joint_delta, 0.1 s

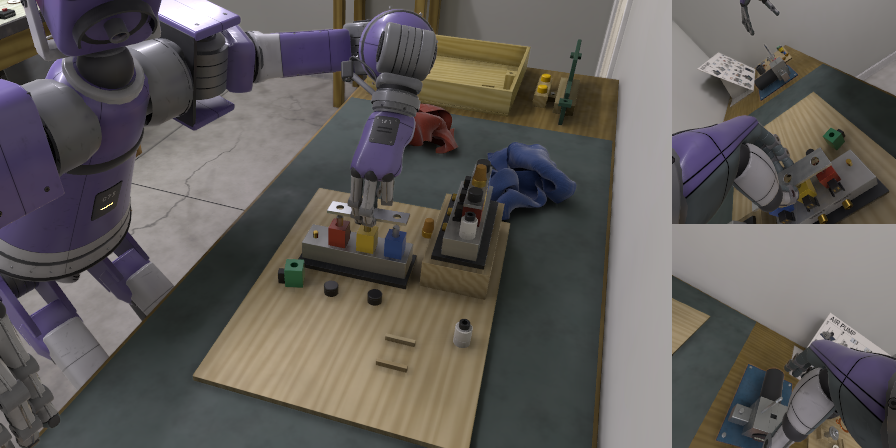R joints 35 93 38 117 94 -92 29, 416 -375 248, 0 0 -100, 100 0 0, 96, tips 15 -12 123, 21 106 124, 4 106 125, -13 107 122. L joints 112 62 -62 119 106 -73 -19, 440 140 114, 0 0 -100, -26 97 0, 21, tips 15 -28 124, 24 -64 126, 6 -64 125, -10 -43 56. Torso joints 324. Base. Camera 790 -486 603, -44 68 -58, 84 55 0

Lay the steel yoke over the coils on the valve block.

L498500499500498500499485t502486497i499508498m500507497r500500500 B500500500
